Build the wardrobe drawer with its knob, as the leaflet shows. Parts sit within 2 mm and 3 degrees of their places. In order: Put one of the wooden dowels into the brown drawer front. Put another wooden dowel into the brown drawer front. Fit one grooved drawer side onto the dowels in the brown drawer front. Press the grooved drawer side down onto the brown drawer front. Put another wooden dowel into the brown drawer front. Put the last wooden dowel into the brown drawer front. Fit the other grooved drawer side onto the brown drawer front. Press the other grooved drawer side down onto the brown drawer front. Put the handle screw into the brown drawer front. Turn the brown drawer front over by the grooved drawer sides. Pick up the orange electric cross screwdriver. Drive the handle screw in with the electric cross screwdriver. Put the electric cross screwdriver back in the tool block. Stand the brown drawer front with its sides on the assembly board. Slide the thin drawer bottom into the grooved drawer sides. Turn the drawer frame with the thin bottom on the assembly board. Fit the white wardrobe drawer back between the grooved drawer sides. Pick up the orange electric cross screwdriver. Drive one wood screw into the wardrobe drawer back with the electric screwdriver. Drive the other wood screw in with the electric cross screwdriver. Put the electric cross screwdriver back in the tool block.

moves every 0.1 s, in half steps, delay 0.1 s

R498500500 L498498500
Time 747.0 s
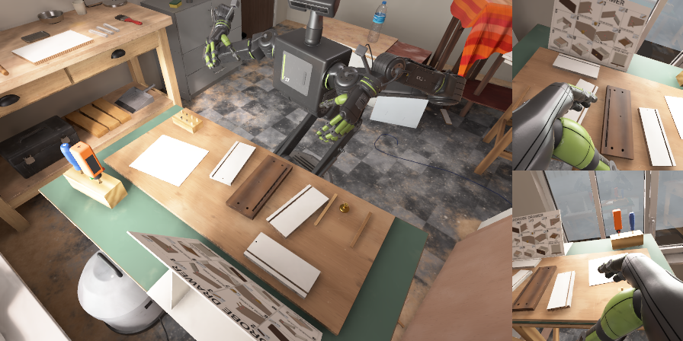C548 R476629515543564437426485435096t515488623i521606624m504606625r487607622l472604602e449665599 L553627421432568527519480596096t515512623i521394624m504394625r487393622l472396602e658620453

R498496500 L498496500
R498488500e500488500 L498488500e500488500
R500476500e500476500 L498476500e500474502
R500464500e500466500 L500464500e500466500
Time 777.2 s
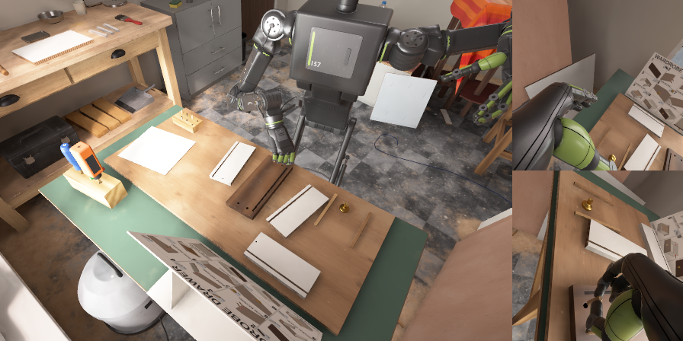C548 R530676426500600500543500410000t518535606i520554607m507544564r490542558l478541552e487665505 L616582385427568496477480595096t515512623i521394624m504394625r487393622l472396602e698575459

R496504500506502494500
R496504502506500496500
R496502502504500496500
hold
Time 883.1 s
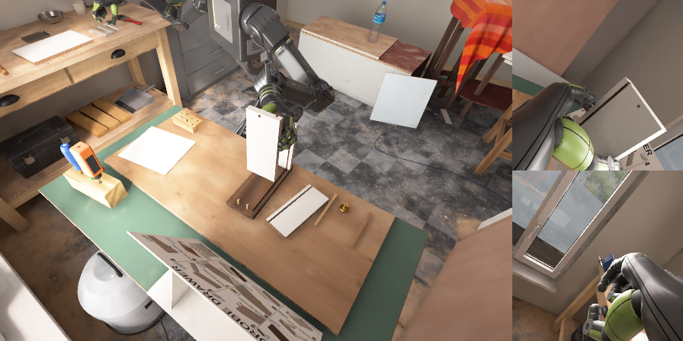C548 R338620580465587465439451438009t518530606i518564607m507543574r490540566l479539560e406640652 L506610382448517416415500552078t514499625i523405625m506405625r489457556l478458551e561642474

hold
hold
hold
hold
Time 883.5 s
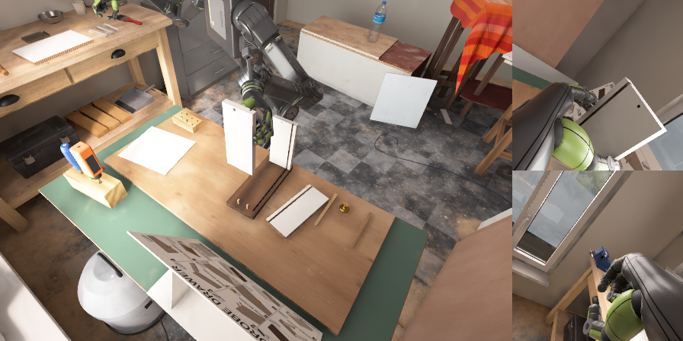C548 R335619589464587466438451440009t518530606i518564607m507543574r490540566l479539560e405640660 L496610386446517418417500555078t515499625i523405625m506405625r489457556l478458551e554642477

hold
hold
hold
hold
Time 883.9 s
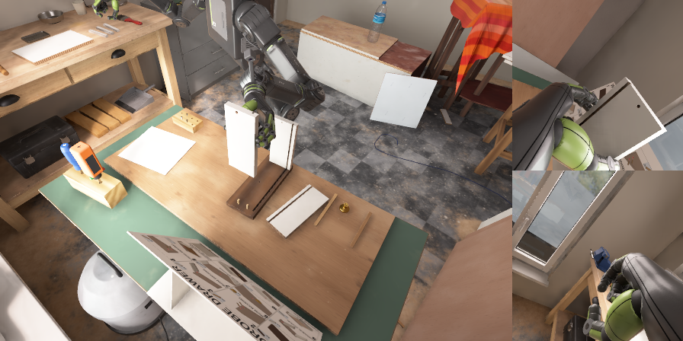C548 R336619589464587467438451440009t518530606i518564607m507543574r490540566l479539560e405640660 L497611385445517418417500555078t515499625i523405625m506405625r489457556l478458551e554642477

hold
L502512498
L502526498
L504546496500498500500e500518522
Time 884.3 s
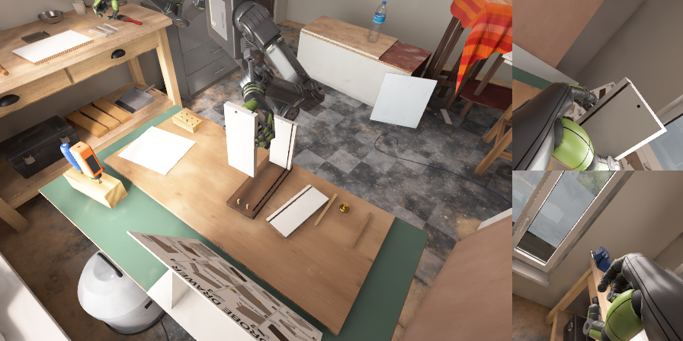C548 R336619588464587467438451439009t518530606i518564607m507543574r490540566l479539560e405640660 L497613385445517418417500555078t515499625i523405625m506405625r489457556l478458551e554643478

L504566494e500524530
L506576494500498500500e496528534
L506574494e494528532
L504566496500498500500e492524528
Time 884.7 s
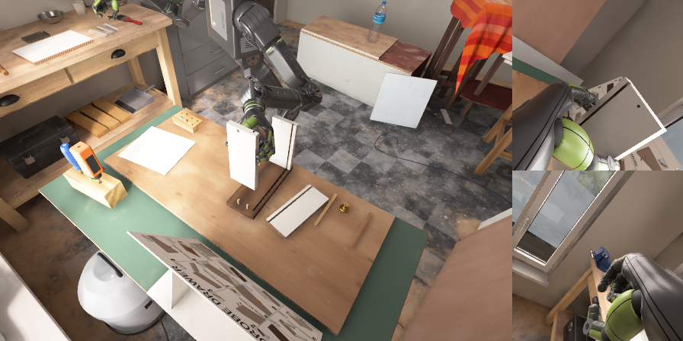C548 R336619588464587467438451439009t518530606i518564607m507543574r490540566l479539560e405640660 L498626384447518417416500554078t515499625i523405625m506405625r489457556l478458551e553647483

L504556498e492520524
L502544500e492516520
L502536500e494514516
L500522502e496508510
